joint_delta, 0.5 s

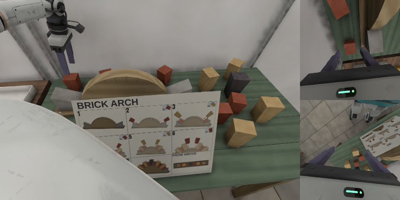R joints 143 31 -114 91 -46 98 -127, 411 -160 1237, 0 0 -100, 0 100 0, 128. L joints 103 75 -115 57 -90 85 -69, 388 691 945, -12 13 -98, -77 -64 1, 80. Torso joints 402. Base. Head 35 49. Camera 134 45 1368, 54 38 -75, 57 -82 0

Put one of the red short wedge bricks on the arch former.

R500500500500500500500500 L461499497483519460490500 E499500
